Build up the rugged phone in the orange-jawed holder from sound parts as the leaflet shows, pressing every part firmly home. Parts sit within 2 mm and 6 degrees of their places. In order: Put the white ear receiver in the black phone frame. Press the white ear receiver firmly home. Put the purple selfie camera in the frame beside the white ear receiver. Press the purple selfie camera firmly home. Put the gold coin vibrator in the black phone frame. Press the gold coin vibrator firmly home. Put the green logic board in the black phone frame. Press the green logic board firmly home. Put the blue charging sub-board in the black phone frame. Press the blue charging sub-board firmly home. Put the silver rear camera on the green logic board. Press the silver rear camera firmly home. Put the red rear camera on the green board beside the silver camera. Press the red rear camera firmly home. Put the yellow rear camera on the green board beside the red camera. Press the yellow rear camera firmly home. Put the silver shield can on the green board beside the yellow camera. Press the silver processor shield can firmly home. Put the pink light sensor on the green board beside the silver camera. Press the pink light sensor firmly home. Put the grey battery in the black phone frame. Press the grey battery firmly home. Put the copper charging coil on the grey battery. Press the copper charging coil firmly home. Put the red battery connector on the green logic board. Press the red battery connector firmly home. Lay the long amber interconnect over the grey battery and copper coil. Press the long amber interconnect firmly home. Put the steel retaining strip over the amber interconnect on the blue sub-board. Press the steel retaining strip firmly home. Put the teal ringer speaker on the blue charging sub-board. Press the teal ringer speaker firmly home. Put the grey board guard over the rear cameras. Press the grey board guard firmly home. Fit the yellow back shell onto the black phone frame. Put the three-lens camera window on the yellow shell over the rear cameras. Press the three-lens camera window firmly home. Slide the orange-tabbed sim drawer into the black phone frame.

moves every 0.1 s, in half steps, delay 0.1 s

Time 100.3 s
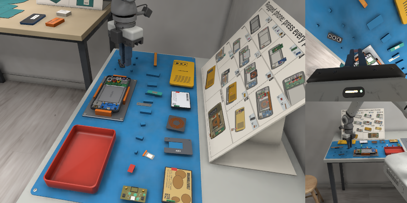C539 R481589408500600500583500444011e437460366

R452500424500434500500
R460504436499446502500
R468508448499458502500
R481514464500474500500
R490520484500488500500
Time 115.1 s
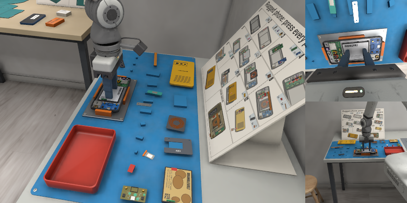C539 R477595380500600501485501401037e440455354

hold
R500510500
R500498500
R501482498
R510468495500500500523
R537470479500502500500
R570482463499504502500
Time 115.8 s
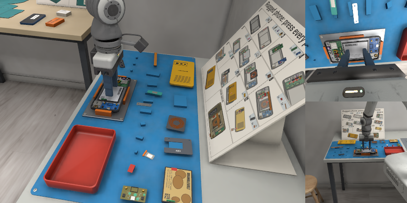C539 R478591379500600500485500401038e439452351

R596492451499506502500
R607498445500506500500
R611498440501508498500
R611500440498508499500
R605502443498508499500
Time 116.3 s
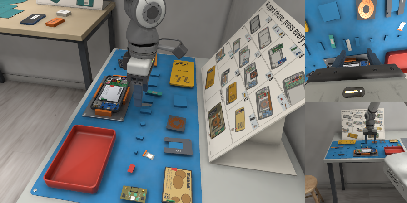C539 R508589363499600500479500402061e452460341

R596506448498506499500
R572520460501504498500
R549532474
R523534489498502499500
R508528497
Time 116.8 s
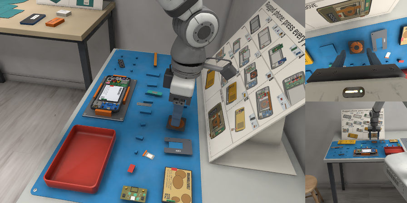C539 R524594354499600500475500403061e461471335

R500516500
hold
R497500500
hold
hold
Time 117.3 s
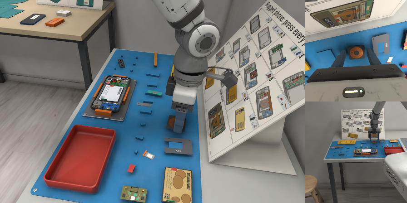C539 R525597354500600500475500403061e462472336

hold
R501502498
R503506500501498498500
R503508500
R501508498
hold
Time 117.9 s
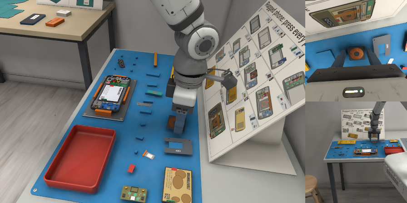C539 R525599354500600500476500403061e463473336

R498504499
hold
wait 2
R500498500500500500497
hold
hold
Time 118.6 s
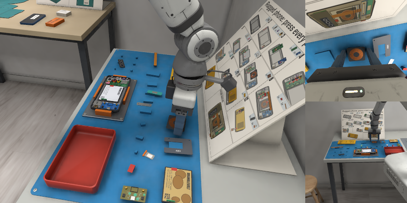C539 R525599354500600500476500403058e463473336

R500500500500500500497
hold
R499500502500500500497
hold
R500500500500500500497
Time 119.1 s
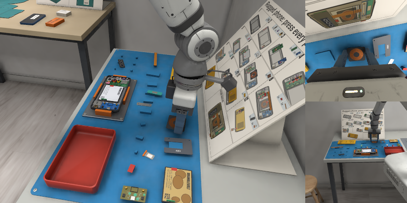C539 R525599354500600500476500403052e463473336

hold
hold
R500490500
R500474500
R486460507
R463454518500498500500
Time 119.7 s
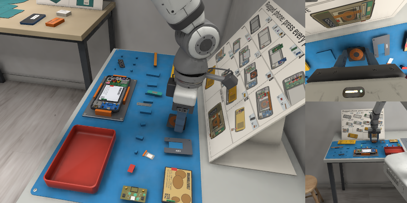C539 R525596354500600500476500403052e461470336

R434462535500496500500
R410478548499494502500
R395494557500492503500
R390500558502492501500
R393500555500494500500
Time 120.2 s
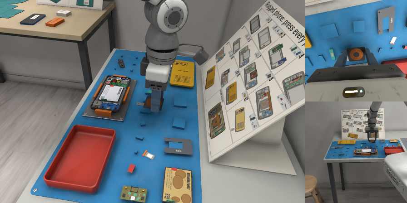C539 R504590365500600500481500402052e449457343

R399498552500494500500
R411502547500494500500
R429506539502494501500
R451512526
R475518513
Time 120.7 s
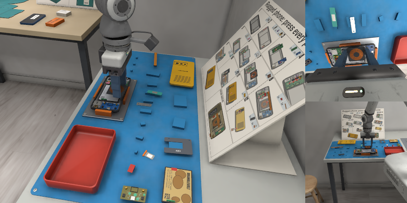C539 R480590378500600500486500401052e439452351

R492518503
R500510500
hold
hold
hold
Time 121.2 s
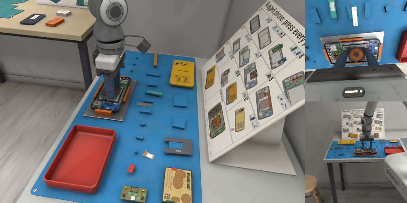C539 R479593378500600501486500401052e440454352

R502502501500498500500
R502504501
R502508501498498499500
R500508500
R500506500
hold
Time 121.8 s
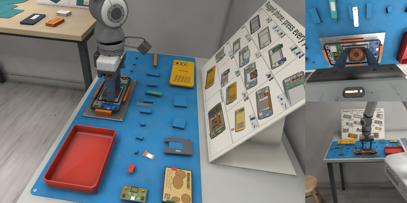C539 R479595379500600500487500401052e441455353

hold
R500500500500500500504
hold
hold
hold
hold
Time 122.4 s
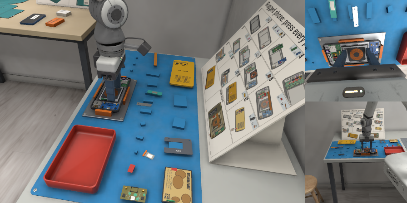C539 R479595379500600500487500401056e441455353

R500496500
R500490500
hold
hold
hold
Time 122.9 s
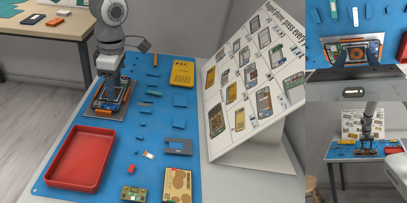C539 R479594379500600500487500401056e440454353

R500500500500500500467
hold
hold
hold
hold
hold
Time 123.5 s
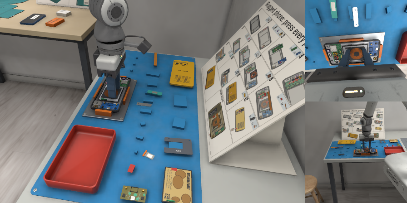C539 R479594379500600500487500401026e440454353

hold
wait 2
R494500500
R489500501500502500500
R489500501
R490500502
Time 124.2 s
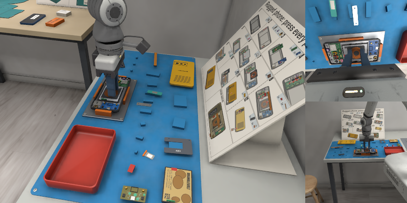C539 R477594379500600500486500401023e440454353

R493502502
R497504500
R498506499
R500508500
R500510500
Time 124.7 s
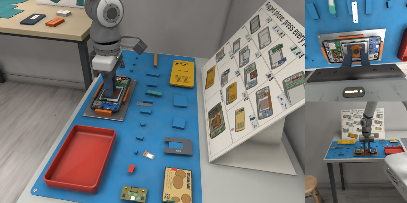C539 R476595379500600500486500401023e440454354

R500512500
hold
hold
R500504500
R500496500
R498480499
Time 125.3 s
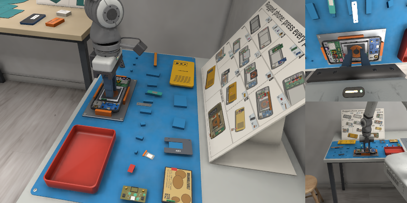C539 R476595379500600500486500401023e440454354

R501468493500498500497
R512468465500482500500
R521478433500462500500
R532488406502442501500
R535496390502428501500
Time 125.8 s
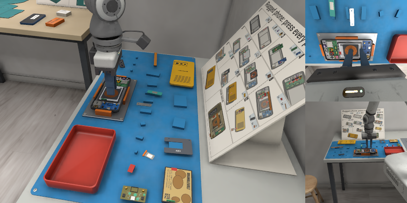C539 R480589369500600500505500400020e439449344

R538498384500422500500
R538498384500418500500
R536500386500416500500
R538502387498418499500
R534504394498426499500
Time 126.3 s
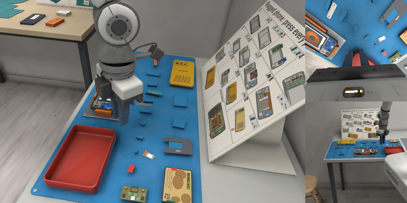C539 R491588336500600501576501435020e446449326

R531508407497436500500
R524520430499452502500
R515530455500470500500
R507534477
R504528493498496499500
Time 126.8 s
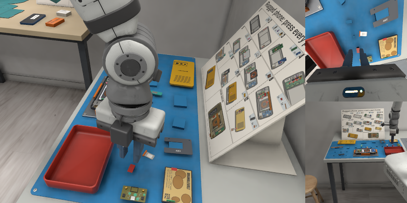C539 R496593319499600501594501467020e452453316

R500516500
hold
hold
hold
R501502498
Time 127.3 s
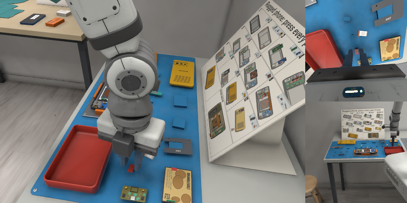C539 R496596319500600500595500468020e453455316

R501506498500498500500
R501508498
R500508500
R500506500
hold
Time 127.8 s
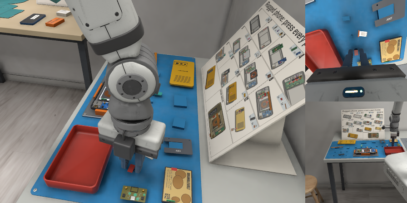C539 R496598319500600500595500468020e454456316

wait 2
R498500499500500500496
hold
R500500500
R500500500500500500496
hold
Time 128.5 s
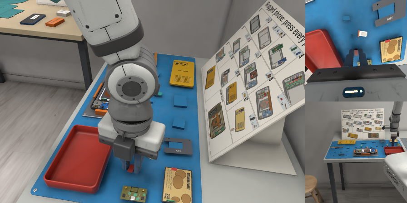C539 R496598319500600500595500468013e454456316

R500500500500500500497
hold
R500500500500500500497
hold
hold
R500490500
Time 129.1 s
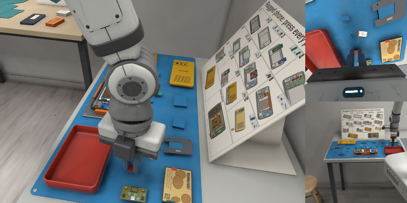C539 R496598319500600500595500468011e454456316

R500476500
R495462512
R488454535500498500500
R482460566500496500500
R475478595500494500500
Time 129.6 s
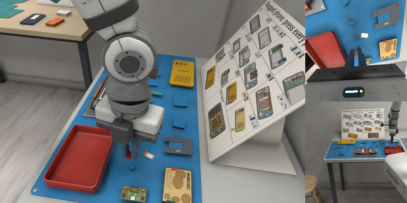C539 R494589326500600500595500470011e448450320

R469492611500492500500
R468498615500492500500
R467498617500492500500
R467500617502492501500
R469500617502490501500
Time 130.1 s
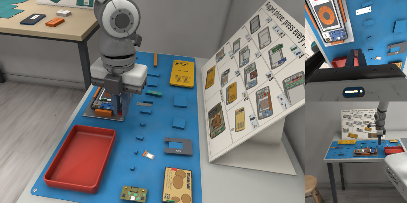C539 R485588357500600499597500477011e442449339

R468500615501490498500
R468500613501492498500
R471502605502494501500
R476508591502494501500
R481514571
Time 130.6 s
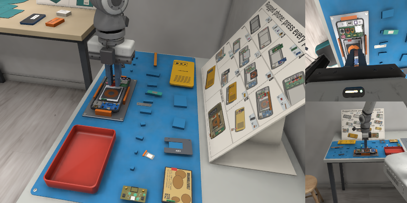C539 R477589387500600500599500484011e437452355

R487518545
R496522520502498501500
R499518504
R498510499
hold
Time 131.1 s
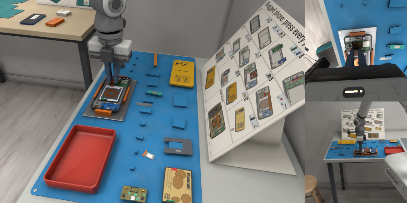C539 R476593391499600500599500485011e437456359

hold
hold
R500502500
R498504499
R498506499
R500504500
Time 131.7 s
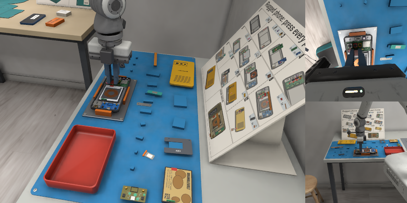C539 R476594391500600500599500485011e438457360

R500504500
hold
hold
R500500500500500497504
hold
